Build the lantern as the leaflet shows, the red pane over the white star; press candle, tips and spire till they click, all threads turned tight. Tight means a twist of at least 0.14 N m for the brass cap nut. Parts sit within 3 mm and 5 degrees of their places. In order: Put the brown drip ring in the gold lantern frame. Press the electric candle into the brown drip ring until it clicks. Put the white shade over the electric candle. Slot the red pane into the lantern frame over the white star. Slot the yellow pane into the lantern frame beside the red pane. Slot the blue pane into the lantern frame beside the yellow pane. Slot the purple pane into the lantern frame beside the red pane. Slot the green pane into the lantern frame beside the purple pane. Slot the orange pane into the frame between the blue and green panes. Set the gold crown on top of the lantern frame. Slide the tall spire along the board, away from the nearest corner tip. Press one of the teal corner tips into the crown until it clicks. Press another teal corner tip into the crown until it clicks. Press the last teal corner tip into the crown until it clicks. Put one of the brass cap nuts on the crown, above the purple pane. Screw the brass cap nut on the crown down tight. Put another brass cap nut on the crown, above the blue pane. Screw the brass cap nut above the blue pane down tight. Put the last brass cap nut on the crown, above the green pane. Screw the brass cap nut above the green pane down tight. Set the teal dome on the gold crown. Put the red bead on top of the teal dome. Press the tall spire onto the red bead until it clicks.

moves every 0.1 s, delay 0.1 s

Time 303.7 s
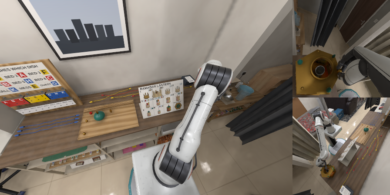C548 R640663392501600500586499448006t515554675i534580677m508582677r486561579l469560572e560558322 E485548

R499500499499519500500
R499500499499513500500t513525490i496485494
R499500499
hold
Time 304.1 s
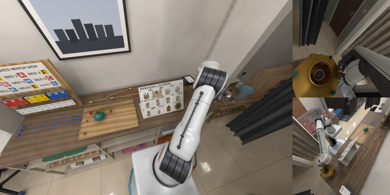C548 R640663392501600499573499431005t513554674i534579677m508582677r486561579l469560572e563564327 E485548

Rt515525491
R499500499500502500500
R499500499500508500500
R500500499500514500500t517525491
R500500499500512501500
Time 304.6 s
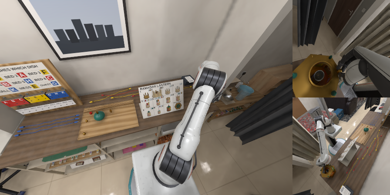C548 R640663392501600499569499428005t513554674i534579677m508583677r486561579l469560572e564566328 E485548

hold
R499500499500502500500
hold
Rt515522492i496488495m500487494
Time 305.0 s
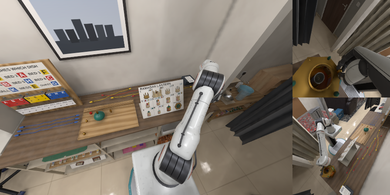C548 R640663392500600499562499421005t514554674i534579677m508583678r486561579l469560572e565569330 E485548

R499499499t506509497i498495498m500494497
R499498499t500499500i500501500m499500500
Rt500499500m500501500
Rt501498500i500502500m500501500
R499498499t501498500i500502500m500502500
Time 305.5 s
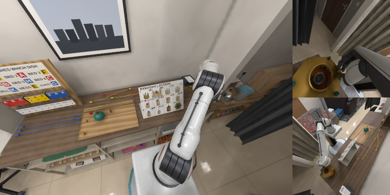C548 R640663392500600499561499421009t513552674i534581677m508585678r486561579l469560572e565570330 E485548

R499497499t501497500i500503499m500503499
R500492499
R500486499i500501500m500501500
R500483498t501499500i500502500m500499500r500499502l500499502
